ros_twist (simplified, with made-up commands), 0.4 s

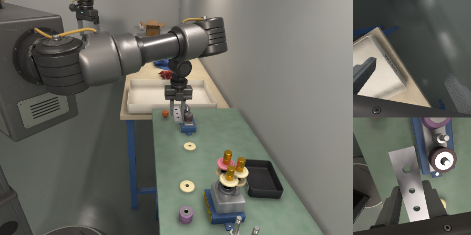R 553 -230 104, 1 0 -100, 68 -74 1, 34. L 550 312 338, 0 0 -100, 0 100 0, 110. Base. Camera -200 -732 619, 71 48 -51, 58 -81 6

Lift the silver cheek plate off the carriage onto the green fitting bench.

right_twist: {linear: {x: -0.085, y: 0.001, z: -0.170}, angular: {x: 0.00, y: 0.00, z: 0.00}}
right_gripper: {position: 0.000}
left_twist: {linear: {x: 0.000, y: 0.000, z: 0.000}, angular: {x: 0.00, y: 0.00, z: 0.00}}
left_gripper: {position: 0.110}
cmd_vel: {linear: {x: 0.000, y: 0.000}, angular: {z: 0.000}}
